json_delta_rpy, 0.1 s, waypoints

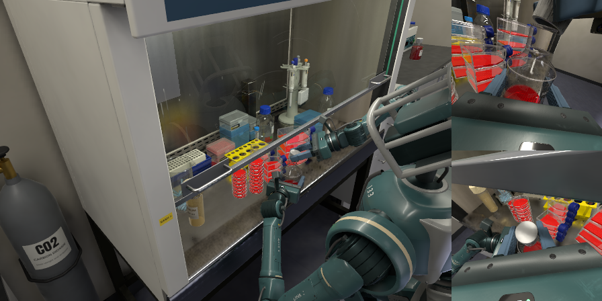R 427 -35 959, 73 53 -43, 59 -81 0, 40. L 435 -42 854, 34 -94 -6, -94 -34 -1, 71. Camera -94 741 1535, 64 -57 -51, -68 -73 -5

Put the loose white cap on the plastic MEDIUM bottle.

{"right": {"position": {"x": 3.6, "y": 2.7, "z": -1.9}, "rotation": {"roll": -0.1, "pitch": 0.3, "yaw": 0.1}, "grip": 0.01}, "left": {"position": {"x": -0.4, "y": 0.1, "z": -0.1}, "rotation": {"roll": -0.6, "pitch": -0.2, "yaw": 0.1}, "grip": 0.57}}
